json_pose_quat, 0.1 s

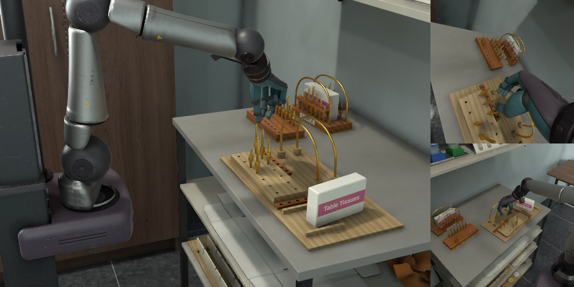R 510 1 151, 0 0 -100, 79 61 0, 20, tips 15 29 125, 24 64 125, 6 65 125, -10 40 66, -21 39 60. Base. Camera -50 -1226 668, 30 86 -41, 94 -33 0
{"arm": {"position": [0.510, 0.001, 0.151], "rotation": [0.001, 0.440, 0.898, 0.002], "gripper": 0.020, "thumb": [0.015, 0.029, 0.125], "index": [0.024, 0.064, 0.125], "middle": [0.006, 0.065, 0.125], "ring": [-0.010, 0.040, 0.066], "little": [-0.021, 0.039, 0.060]}, "base": [0.000, 0.000, 0.000]}

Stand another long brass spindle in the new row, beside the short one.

{"arm": {"position": [0.510, 0.002, 0.146], "middle": [0.006, 0.066, 0.125]}}
